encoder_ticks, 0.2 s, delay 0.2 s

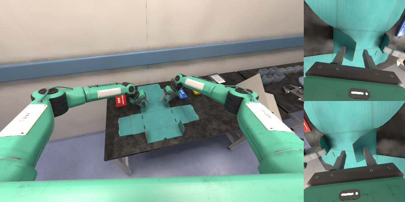R joints 70 21 -93 50 114 -65 6, 719 -118 65, -12 49 -86, 17 -85 -50, 50. L joints 73 23 -102 70 102 -43 49, 684 35 65, 8 -49 -87, 17 -85 50, 50. Torso joints 742. Base. Head -1 49. Camera 135 -2 729, 66 -2 -75, -3 -100 0
2849,2291,993,2613,3345,1307,2119,50,2882,2309,893,2845,3207,1553,2611,50,742,0,0,2048,2031,2603

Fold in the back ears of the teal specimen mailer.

2825,2251,976,2571,3355,1336,2103,50,2847,2259,898,2775,3206,1568,2587,50,741,0,0,2048,2031,2602
